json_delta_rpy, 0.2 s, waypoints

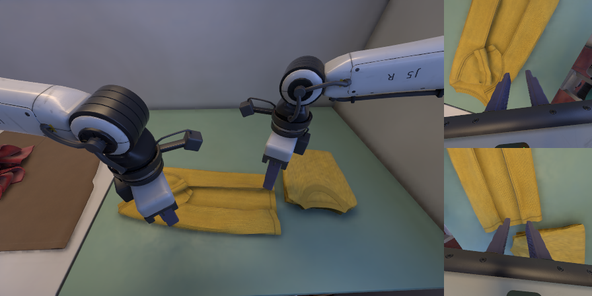R 421 -110 885, -1 -1 -100, 91 -42 -1, 35. L 317 133 887, 5 -1 -100, -83 -56 -4, 34. Base. Head 3 45. Camera 151 5 1261, 71 4 -71, 5 -100 0

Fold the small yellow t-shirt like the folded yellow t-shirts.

{"right": {"position": {"x": 10.1, "y": -2.2, "z": -0.1}, "rotation": {"roll": 0.0, "pitch": 0.0, "yaw": -7.3}}, "left": {"position": {"x": 1.9, "y": -14.6, "z": 0.2}, "rotation": {"roll": 0.0, "pitch": -0.7, "yaw": 4.5}, "grip": 0.29}, "base": {"forward": -0.2, "left": 0.0, "turn_left": 0.0}, "head": {"pan": 0.0, "tilt": 0.1}}
